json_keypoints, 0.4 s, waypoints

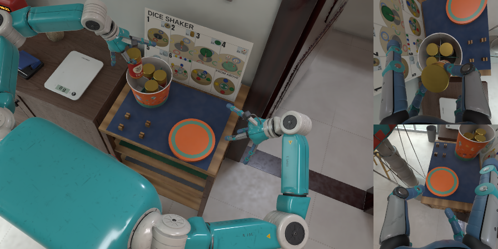R 443 -277 210, -19 68 -70, 82 -28 -50, 59, tips 0 -36 123, 96 0 108, 0 36 123, -96 0 109. L 506 161 267, 28 -31 -91, -74 -68 0, 45, tips 0 29 122, 85 0 118, 0 -29 122, -81 0 120. Camera -47 -351 1150, 41 21 -88, 51 -86 3
{"right": {"points": [466.1, -358.5, 294.2, 410.4, -265.6, 229.3, 475.1, -287.7, 190.0], "thumb": [0.0, -36.3, 123.3], "index": [96.2, 0.0, 108.5], "middle": [0.0, 36.0, 122.7], "ring": [-96.0, 0.0, 108.6]}, "left": {"points": [472.2, 197.6, 376.3, 482.4, 139.0, 267.1, 530.1, 182.7, 267.3], "thumb": [0.0, 29.1, 122.3], "index": [84.9, 0.0, 117.6], "middle": [0.0, -29.0, 122.2], "ring": [-81.2, 0.0, 119.9]}}

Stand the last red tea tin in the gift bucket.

{"right": {"points": [466.1, -358.6, 294.0, 410.4, -265.7, 229.1, 475.0, -287.8, 189.9], "thumb": [0.0, -35.5, 122.6], "index": [96.0, 0.0, 108.7], "middle": [0.0, 35.8, 122.7], "ring": [-95.3, 0.0, 109.4]}, "left": {"points": [473.1, 194.5, 284.3, 489.3, 140.3, 175.5, 526.3, 174.2, 175.7], "thumb": [0.0, -0.1, 106.7], "index": [85.7, 0.0, 117.3], "middle": [0.0, 11.2, 96.5], "ring": [-85.7, 0.0, 116.6]}}
